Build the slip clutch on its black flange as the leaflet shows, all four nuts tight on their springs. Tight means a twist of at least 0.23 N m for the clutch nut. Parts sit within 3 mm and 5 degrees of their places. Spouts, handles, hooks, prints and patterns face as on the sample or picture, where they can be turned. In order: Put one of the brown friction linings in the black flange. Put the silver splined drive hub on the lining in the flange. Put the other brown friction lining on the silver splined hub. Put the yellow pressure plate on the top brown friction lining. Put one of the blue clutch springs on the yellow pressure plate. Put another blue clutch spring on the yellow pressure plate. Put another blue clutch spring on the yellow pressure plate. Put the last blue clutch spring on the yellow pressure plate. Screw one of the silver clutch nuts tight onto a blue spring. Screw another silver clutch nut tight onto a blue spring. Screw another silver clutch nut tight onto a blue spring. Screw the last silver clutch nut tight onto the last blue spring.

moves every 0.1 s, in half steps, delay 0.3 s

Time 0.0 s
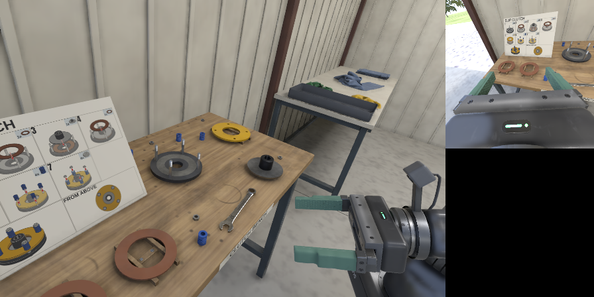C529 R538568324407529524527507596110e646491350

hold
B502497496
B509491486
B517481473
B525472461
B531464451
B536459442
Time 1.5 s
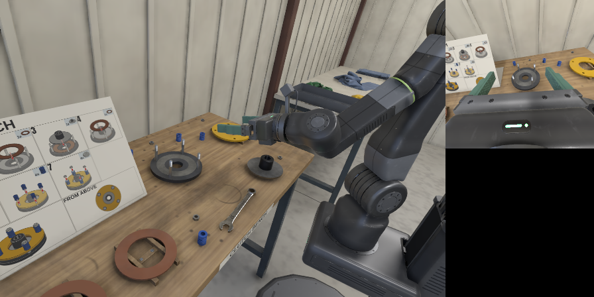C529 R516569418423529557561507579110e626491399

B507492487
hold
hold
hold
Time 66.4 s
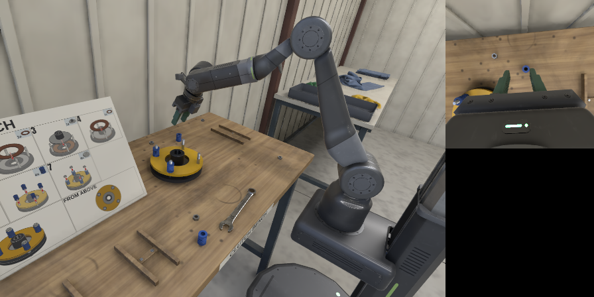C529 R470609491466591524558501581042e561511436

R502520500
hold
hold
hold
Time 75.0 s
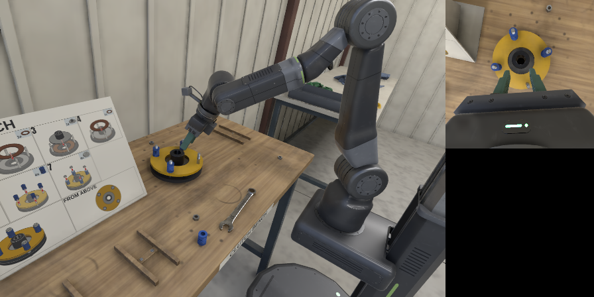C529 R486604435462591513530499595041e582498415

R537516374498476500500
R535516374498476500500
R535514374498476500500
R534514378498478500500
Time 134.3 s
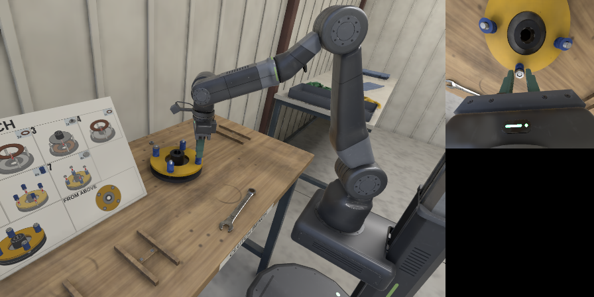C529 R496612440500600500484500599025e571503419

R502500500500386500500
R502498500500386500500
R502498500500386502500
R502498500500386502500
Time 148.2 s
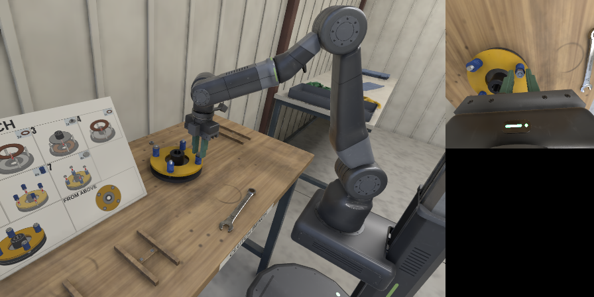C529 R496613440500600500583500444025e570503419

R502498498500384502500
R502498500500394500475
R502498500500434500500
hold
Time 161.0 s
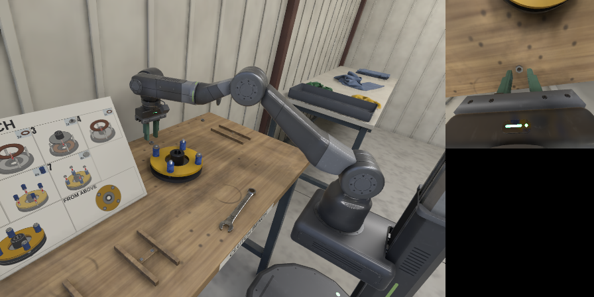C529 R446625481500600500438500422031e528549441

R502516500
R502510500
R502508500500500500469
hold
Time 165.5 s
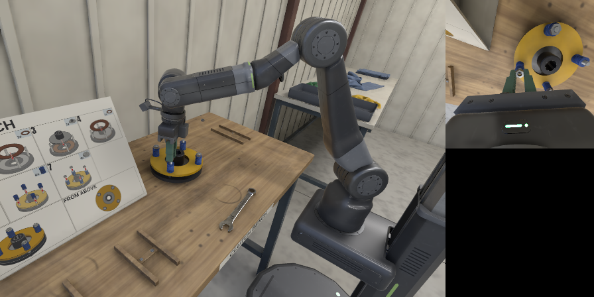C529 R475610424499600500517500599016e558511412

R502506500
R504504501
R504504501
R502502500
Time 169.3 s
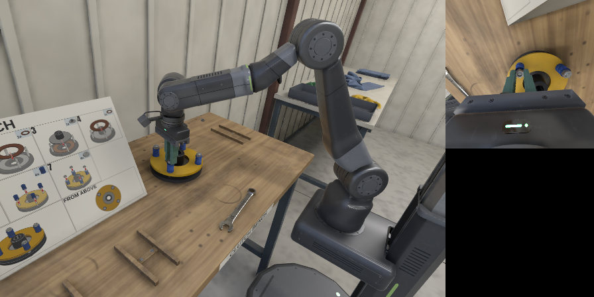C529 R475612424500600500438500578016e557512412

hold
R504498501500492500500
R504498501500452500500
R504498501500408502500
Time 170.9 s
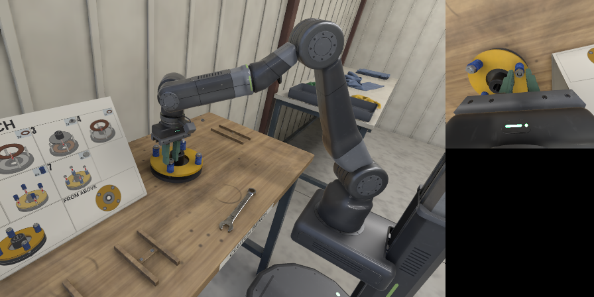C529 R475612424499600500440499420025e557512412

R504498501500386500500
R504498501500386500500
R502498500500386500500
R502498500502386502500
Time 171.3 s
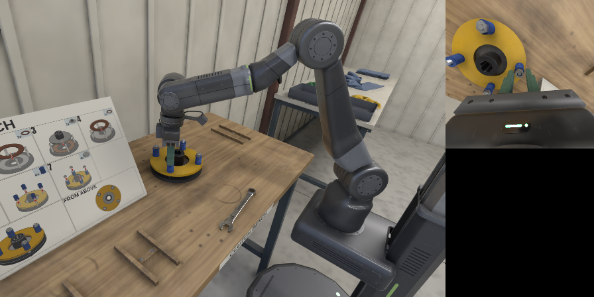C529 R475612423500600500511500401025e557512412

R502498500500386502500
R504496501500386500500
R504498503500386500500
R502498500500384500500
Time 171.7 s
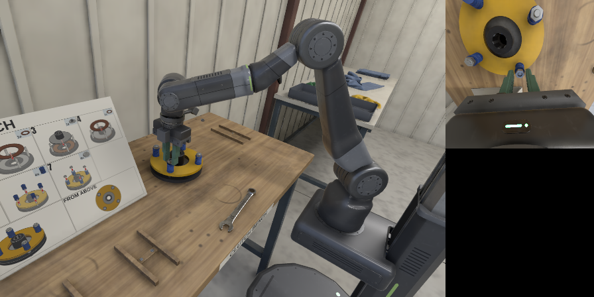C529 R475612423500600500589500454025e557512412

R502498500500384500500
R504498501500394502475
R504498501500434502500
hold
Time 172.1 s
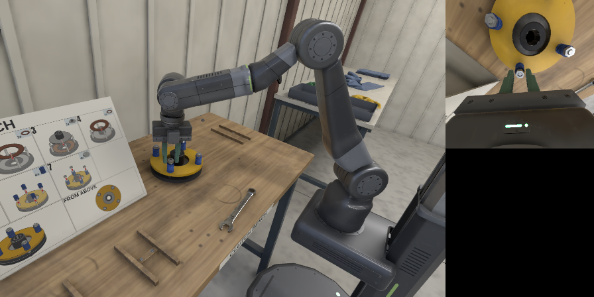C529 R475612424500600500592500539025e557512412

hold
R502498500500500500500
hold
hold
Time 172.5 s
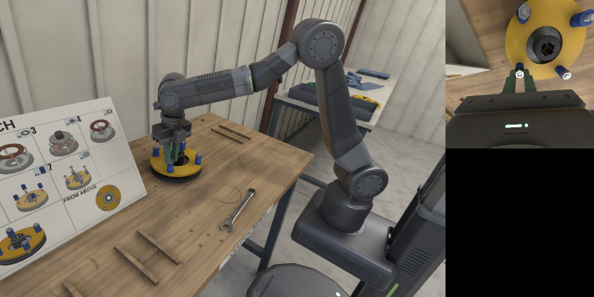C529 R475612424500600500570500572016e557512412

hold
R502498500500548500500
R502498500500598500500
R502498500500614500500
R502498500500614500500
R502498500500614500500
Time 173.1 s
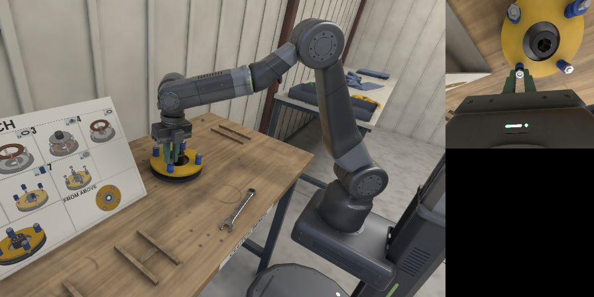C529 R475612424500600500585500552016e557512412

R502498500500614500500
R502498500500614500500
R502498500500614500500
R502498500500614500500
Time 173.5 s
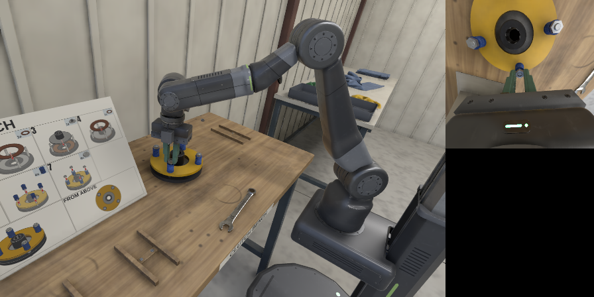C529 R475612424500600500595500468016e557512412

R502498500500614500500
R502498500500614500500
R502498500500616500500
R502498500500616500500
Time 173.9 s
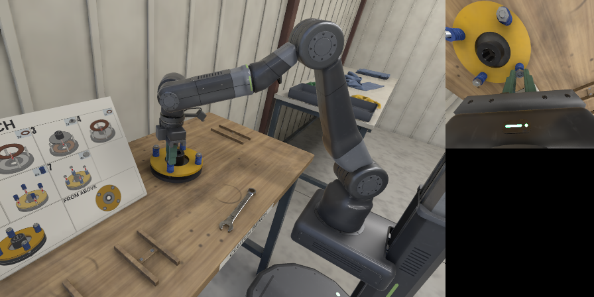C529 R475612424500600500537500407016e557512412

R502498500500614500500
R502498500500614500500
R502498500500614500500
R502498500500614500500
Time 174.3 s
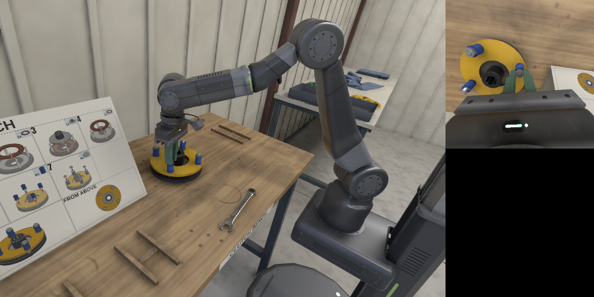C529 R475612424500600500462500407016e557512412

R502498500500614500500
R502498500500614500500
R502498500500614500500
R502498500500616500500
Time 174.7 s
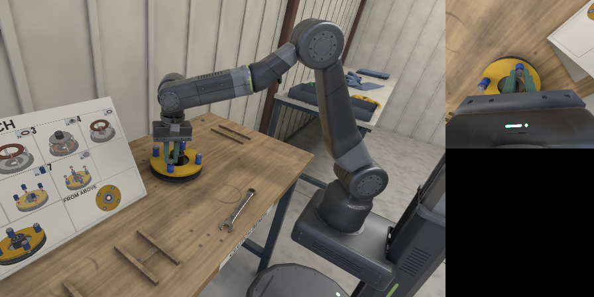C529 R475613424500600500402500480016e557512412

R502498500500616500500
R502498500500614500500
R502498500500606500510
R502498500500566500509
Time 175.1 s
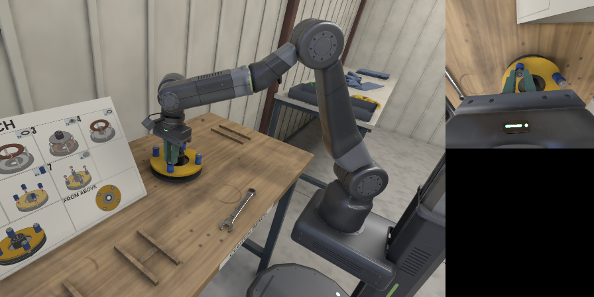C529 R475613424500600500422500562016e557512412

hold
R502498500500504500500
hold
hold
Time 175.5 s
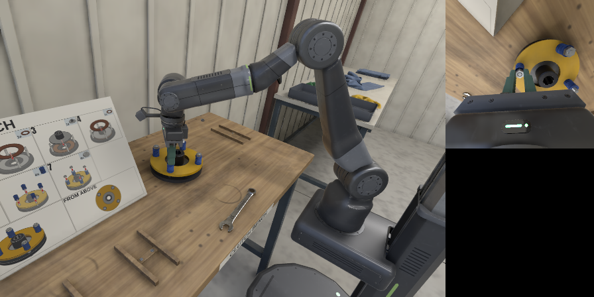C529 R475613424500600500472500596016e557512412

R504498501500490502500
R504498501500450502500
R504498501500408500500
R502498500500390500500
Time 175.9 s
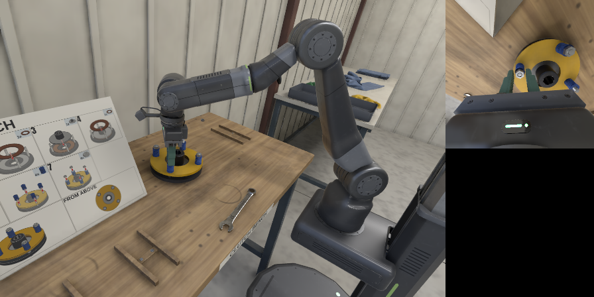C529 R475613424500600500472500596025e557512412

R502498500500386500500
R504498501500386500500
R504498501500386500500
R502498500500386500500
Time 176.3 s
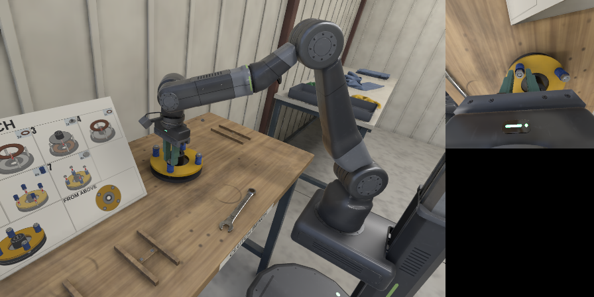C529 R475613424500600500418500557025e557512412

R502498500500386502500
R502498500500386502500
R504498501500386500500
R504498501500384500500
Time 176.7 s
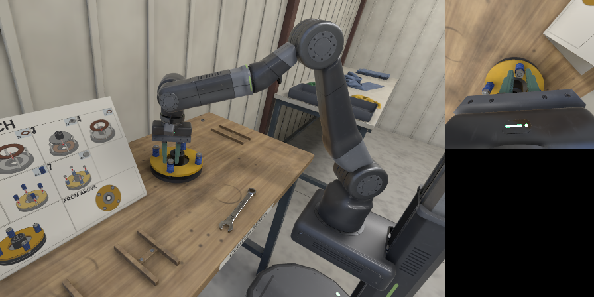C529 R475613424500600500403500474025e557512412

R502498500500384500500
R502498502500386500500
R502498500500386500500
R504498501500386500500
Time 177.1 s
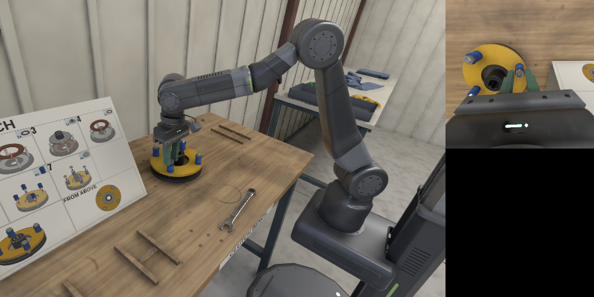C529 R475613424500600500459499409025e557512412

R504498501500386502500
R502498500500386502500
R502498500502386500500
R502498500502386500500
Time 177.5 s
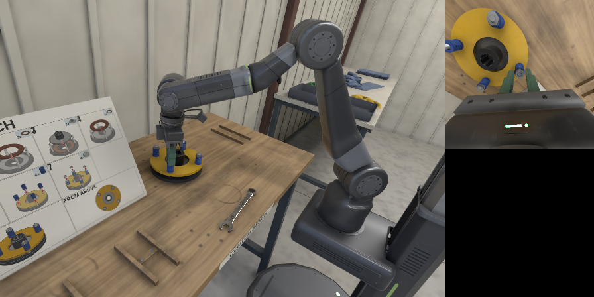C529 R475613424500600500543500410025e557512412

R504498501500386500500
R504498501500386500500
R504498501500386500500
R502498500500384500500
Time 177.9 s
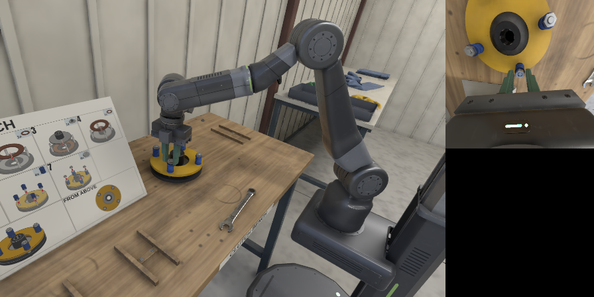C529 R475613424500600500597500474025e557512412

R502498500500392500475
R502496500500434502500
R504496501500478502500
R504498501
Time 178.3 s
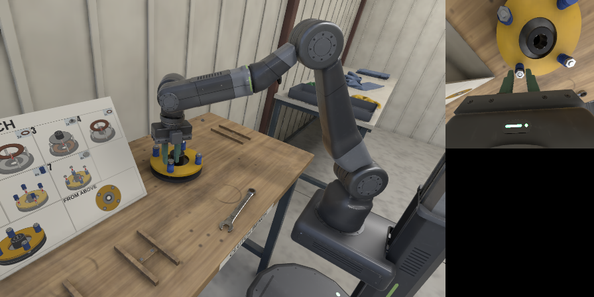C529 R475613424500600500582500557025e557512412

hold
hold
hold
hold
R502500500500548500500
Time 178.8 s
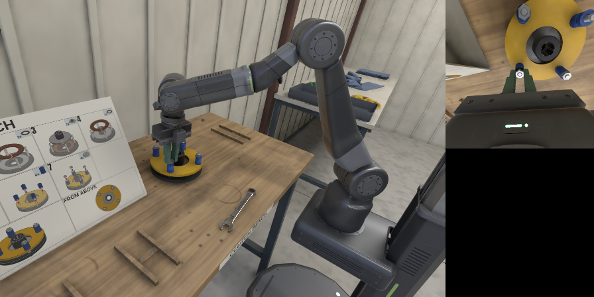C529 R475613424499600500569500572016e557512412

R502500500500596500500
R502500500500614500500
R502500500498616500500
R502500500498614500500
R502500500500614500500
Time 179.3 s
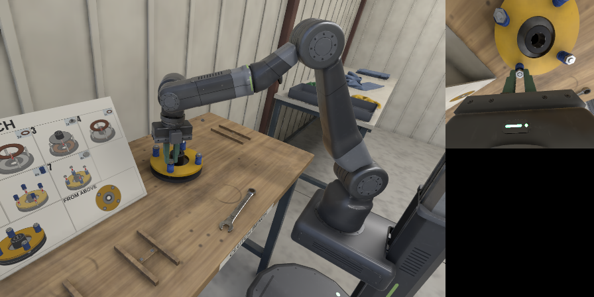C529 R475613424500600500594500533016e557512412

R502500500500614500500
R502500500500614500500
R502500500500614500500
R502500500500614500500
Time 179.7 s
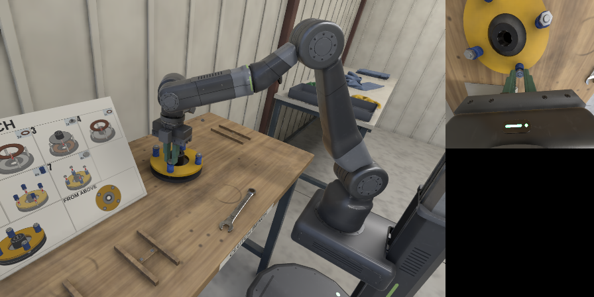C529 R475613424500600500591500458016e557512412

R502500500500616500500
R502500500500616500500
R502500500500614500500
R502500500500614500500
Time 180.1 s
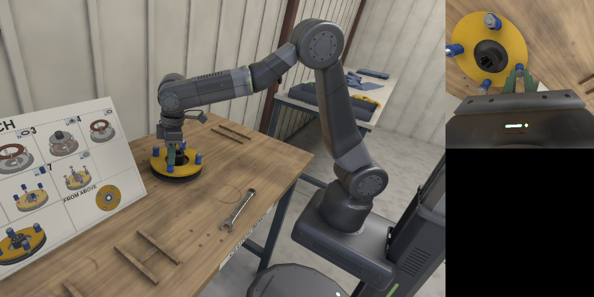C529 R475613424500600500516500401016e557512412

R502500500500614500500
R502500500500614500500
R502500500500614502500
R502500500500614500500
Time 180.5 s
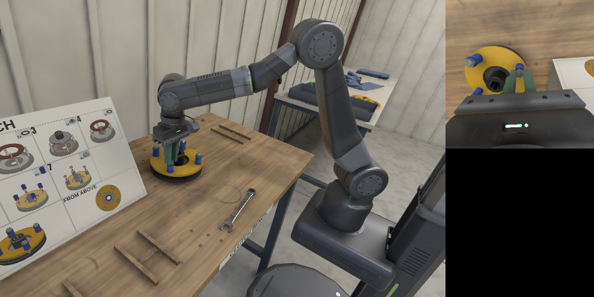C529 R475613424500600500435500424016e557512412

R502500500500616500500
R502500500500616500500
R502500500500614500500
R502500500500614500500
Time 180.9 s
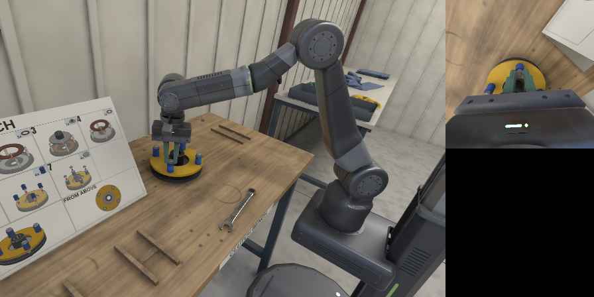C529 R475613424500600500400500501016e557512412

R502500500500614500500
R502500500500606500510
R502500500500566500509
R502500500500524500500
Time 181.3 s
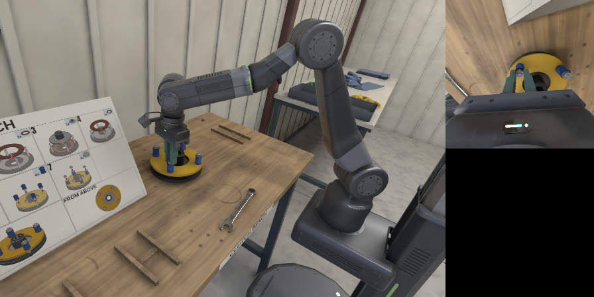C529 R475613424500600500437500578016e557512412

hold
hold
hold
R504496501502490500500
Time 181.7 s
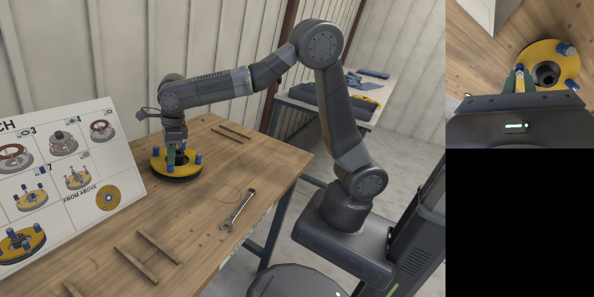C529 R475613424500600500473500596022e557512412

R504496501502450502500
R504498501500408502500
R504498503500390500500
R502498500500386500500
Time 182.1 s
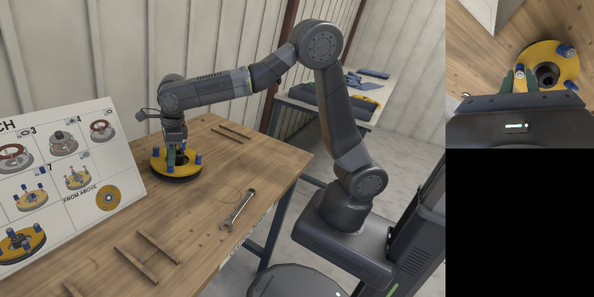C529 R475613424500600500465500594025e556512412

R502498500500386500500
R504498501500386500500
R504498501500386500500
R502498500500386500500
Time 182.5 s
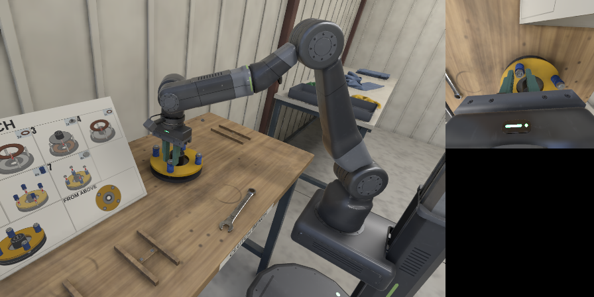C529 R475613424499600500412500547025e557512412

R502498500500386500500
R502498500500386500500
R504498501500386500500
R504498501500386500500
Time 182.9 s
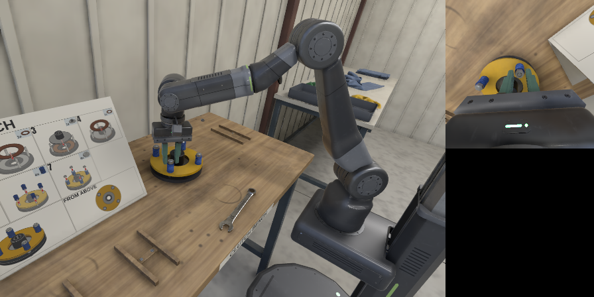C529 R475613424500600500411500454025e557512412

R502498500500384500500
R502498500500384500500
R502498500500386500500
R502498500500386502500
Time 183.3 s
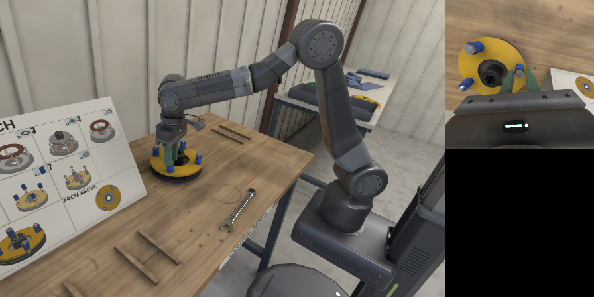C529 R475613424500600500479500402025e557512412

R502498500500386502500
R504498501502386500500
R504498501502386500500
R504498501500386500500
